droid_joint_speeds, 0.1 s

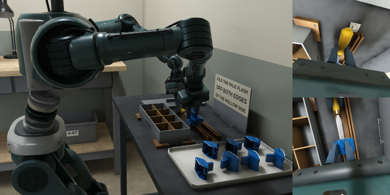R joints 100 22 -122 93 -83 37 -25, 505 -13 60, 19 39 -90, 98 -1 20, 21. L joints 101 30 -130 85 -56 41 123, 519 117 34, 5 -38 -92, 100 -2 6, 18. Torso joints 388. Base. Camera 42 -955 451, 27 92 -30, 96 -28 1

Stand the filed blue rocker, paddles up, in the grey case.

[0.15, -0.58, -0.14, -0.29, -0.01, 0.69, 0.38, 0.81, 0.00, 0.00, 0.00, 0.00, 0.00, 0.00, 0.00, 1.00, 0.000, 0.000, 0.000, 0.00]
